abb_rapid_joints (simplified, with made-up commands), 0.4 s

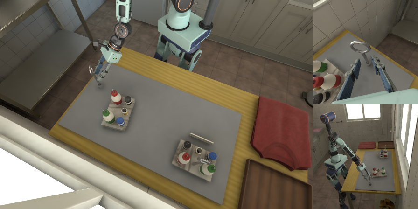R joints 31 33 32 127 -134 28 -47, 593 -69 124, 65 -17 -74, -25 -97 0, 40. Torso joints 420. Base. Camera 735 506 803, -32 -29 -90, -71 71 2
MoveAbsJ [31.4,32.8,32.2,126.6,-133.6,27.7,-46.7], v10, fine, tool0;
g_MoveTo 40.2;
Set_torso [420.2];
Set_base [0.0,0.0,0.0];

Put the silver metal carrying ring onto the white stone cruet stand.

MoveAbsJ [30.5,36.0,31.1,123.2,-134.0,27.8,-47.7], v60, fine, tool0;
Set_base [-0.1,0.1,0.0];
